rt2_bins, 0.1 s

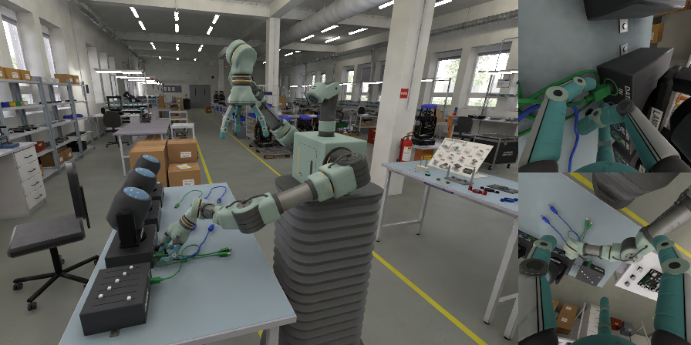R 379 55 1376, 0 0 -100, 0 100 0, 142, tips 0 -82 147, 71 41 147, -71 41 147. L 688 -47 896, 67 -4 -74, 69 37 62, 37, tips 0 -28 102, 26 -8 148, -21 -13 147. Base. Camera 573 932 1505, -27 -92 -29, -96 28 1

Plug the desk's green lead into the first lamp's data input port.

0 128 128 128 128 128 128 0 128 128 128 128 128 128 128 128 128 126 127 127 134 128 122 191 128 128 128 126 127 127 128 128 128 128 128 128
